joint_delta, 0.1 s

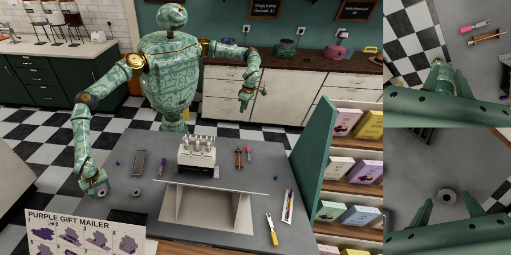R joints 62 73 -93 55 -94 65 -39, 365 -645 32, 0 1 -100, -1 -100 -1, 66. L joints 91 41 -89 97 122 -109 -75, 491 199 237, 0 -1 -100, 25 -97 0, 34. Torso joints 384. Base. Camera 1007 -582 858, -60 46 -66, 61 80 1

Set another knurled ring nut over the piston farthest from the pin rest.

R478479504472520479492500 L500500500501500500500500 B500500500
